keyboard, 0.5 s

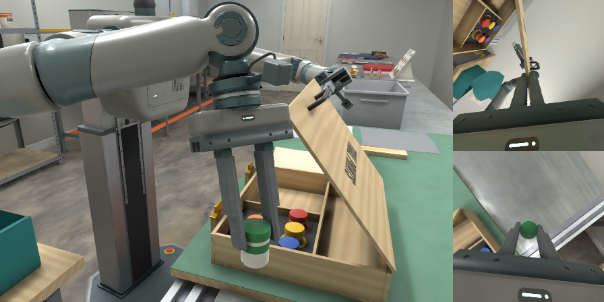R 40 257 382, 15 94 -31, -91 0 -42, 39. L 242 161 845, -35 0 -94, 74 -61 -28, 6. Base. Camera 447, 0 35 94, 100 -1 0

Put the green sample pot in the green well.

R> x4 L> d72 r35 s27 i6 j17
